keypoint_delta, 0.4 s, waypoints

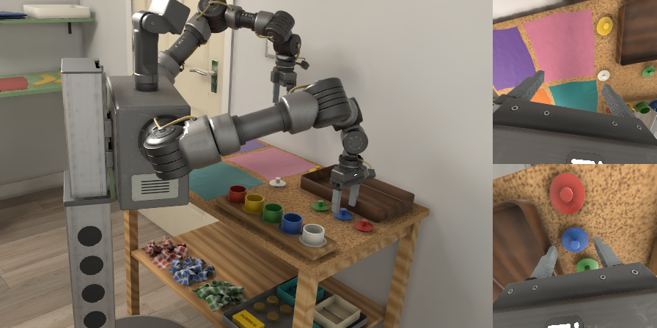R 330 645 1355, 0 100 0, -75 -1 -67, 70. L 151 443 1729, 0 100 0, 31 0 -95, 110. Base. Camera 687, 2 36 93, 100 -6 0

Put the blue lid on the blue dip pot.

R501516499500500500501501500 L500500500 B500500500
